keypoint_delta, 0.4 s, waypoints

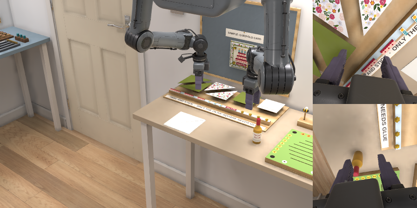R 362 810 1435, 0 100 1, 63 0 77, 50. L 176 874 1768, 0 100 -1, -21 -1 -98, 69. Base. Camera 963, -2 48 87, 100 4 0

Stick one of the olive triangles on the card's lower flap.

R515496445500500500500500500 L478506559527501474472500527 B500500500
